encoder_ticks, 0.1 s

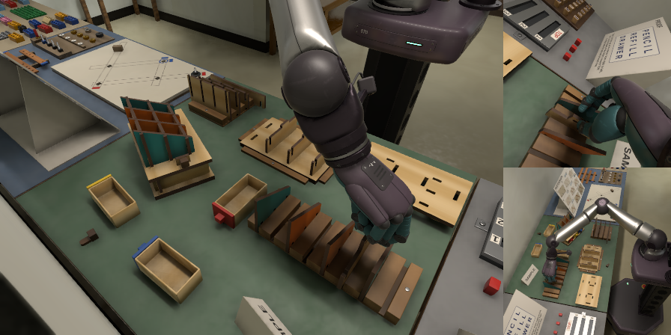R joints 24 80 69 73 -39 51 -62, 601 211 880, 0 0 -100, 0 100 0, 12, tips 15 33 125, 24 61 126, 7 60 125, -10 40 66, -21 39 60. Torso joints 711. Base. Camera 924 260 1277, -55 -47 -69, -64 77 -2
2318,2954,2830,2876,1600,2624,1339,12,15,33,125,24,61,126,7,60,125,-10,40,66,-21,39,60,711,0,0,2048

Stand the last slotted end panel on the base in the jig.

2313,2974,2820,2869,1595,2611,1328,12,15,33,125,24,61,126,7,61,125,-10,40,66,-21,39,60,711,0,0,2048
